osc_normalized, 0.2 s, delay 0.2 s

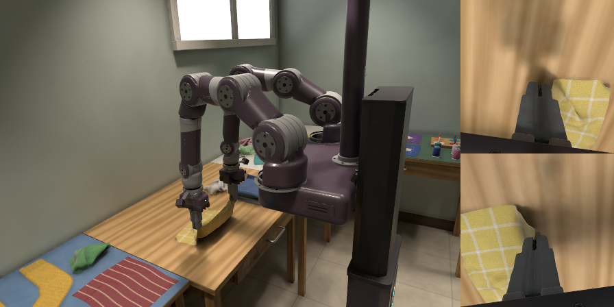R 423 -123 901, 0 0 -100, -100 -2 0, 2. L 422 119 899, 1 0 -100, 100 1 1, 2. Base. Camera -238 831 1485, 54 -78 -32, -83 -55 -7

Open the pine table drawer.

[0.083, -0.001, -0.045, 0.001, 0.005, 0.001, 0.88, 0.082, -0.003, -0.045, 0.000, 0.000, 0.000, 1.00, 0.000, 0.000, 0.000]
